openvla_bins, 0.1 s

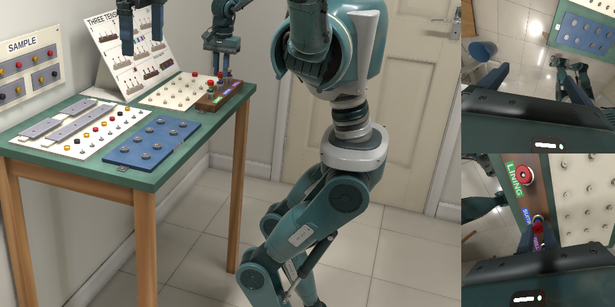R -32 -265 1659, -5 89 46, -93 -21 29, 19. L -168 -216 978, -5 89 45, 32 -42 85, 110. Base. Camera 1466, 5 -89 -45

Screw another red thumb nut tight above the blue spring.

128 128 128 129 125 127 30 128 128 128 128 128 128 255 128 128 128
